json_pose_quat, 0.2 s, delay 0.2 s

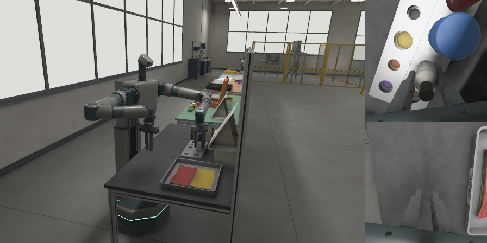R 438 -426 158, 0 0 -100, 100 9 -1, 20. L 601 -4 69, 0 0 -100, 68 74 0, 43. Base. Camera 1399 -1708 832, -46 84 -29, 87 49 3
{"right": {"position": [0.438, -0.426, 0.158], "rotation": [0.000, -0.674, -0.739, 0.003], "gripper": 0.020}, "left": {"position": [0.601, -0.004, 0.069], "rotation": [0.001, 0.363, 0.932, -0.001], "gripper": 0.043}, "base": [0.000, 0.000, 0.000]}

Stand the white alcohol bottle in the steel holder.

{"left": {"position": [0.601, -0.004, 0.064], "gripper": 0.037}}
